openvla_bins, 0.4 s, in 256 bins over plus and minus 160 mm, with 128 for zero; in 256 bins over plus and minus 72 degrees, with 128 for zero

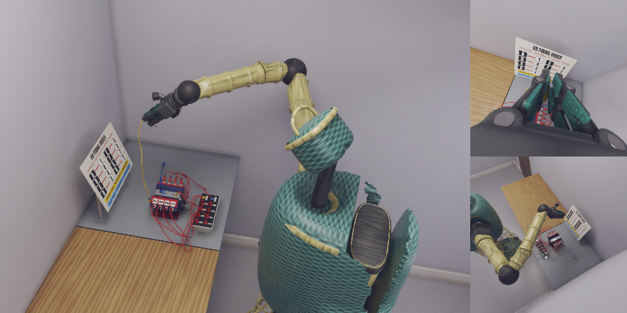R -344 -153 1673, -74 38 55, 17 -69 70, 9. Base. Camera 1534, 8 -76 -65

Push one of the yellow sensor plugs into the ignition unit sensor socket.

128 128 128 128 128 128 0 128 128 128
